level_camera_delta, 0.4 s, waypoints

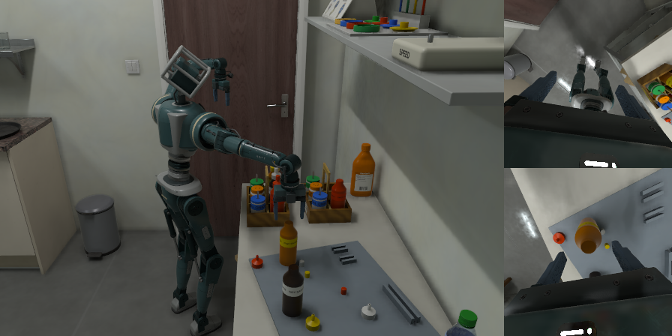R 130 764 1271, 1 100 0, 100 -1 5, 85. L -177 568 2194, 0 100 0, 61 0 -80, 110. Base. Camera 982, 0 41 91, 100 1 0

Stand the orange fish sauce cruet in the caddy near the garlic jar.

R502506500500556501500
